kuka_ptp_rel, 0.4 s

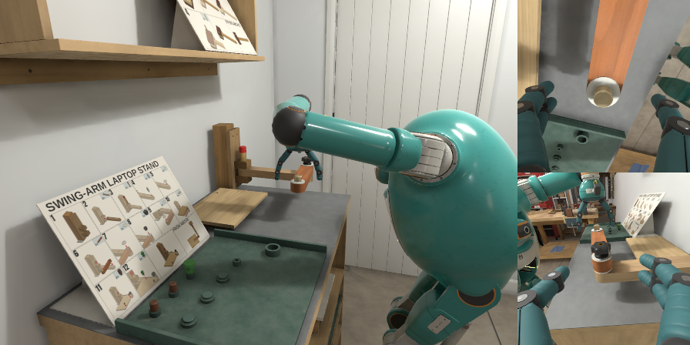R joints 49 57 -5 82 136 -89 21, 491 -222 186, -9 98 -18, 100 9 -1, 90, tips 0 -54 146, 12 54 147, -12 54 147. L joints 114 59 -73 112 105 -92 98, 430 102 168, 2 1 -100, -94 -34 -2, 125, tips 0 72 146, 12 -71 146, -12 -70 146. Torso joints 437. Base. Camera 39 1124 510, 45 -85 -29, -89 -46 -3

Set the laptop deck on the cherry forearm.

R: PTP_REL {A1 3.43, A2 6.11, A3 -3.54, A4 15.17, A5 -9.69, A6 18.70, A7 20.87}
R: GRIP(125.6)
R: SET_thumb({thumb_x 0.0, thumb_y -12.4, thumb_z 0.1})
R: SET_index({index_x 0.0, index_y 7.7, index_z -0.5})
R: SET_middle({middle_x 0.0, middle_y 8.2, middle_z -0.3})
L: PTP_REL {A1 1.04, A2 3.19, A3 2.27, A4 -4.76, A5 2.95, A6 -1.63, A7 -0.13}
L: GRIP(124.7)
